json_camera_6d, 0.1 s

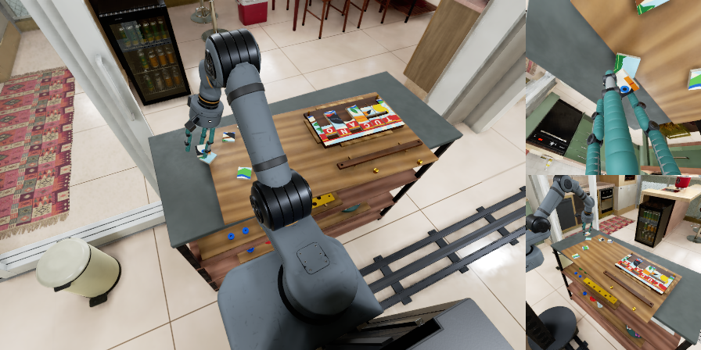R -234 -98 892, -34 62 71, 88 -5 46, 58. Base. Camera 767, 0 -57 -82
{"arm": {"position": [-0.234, -0.098, 0.892], "rotation": [-0.326, -0.782, 0.531, 0.884, -0.053, 0.465], "gripper": 0.058}, "base": [0.000, 0.000, 0.000]}

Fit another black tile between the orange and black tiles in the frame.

{"arm": {"position": [-0.235, -0.098, 0.892], "rotation": [-0.327, -0.782, 0.531, 0.884, -0.053, 0.465], "gripper": 0.051}, "base": [0.000, -0.003, 0.000]}
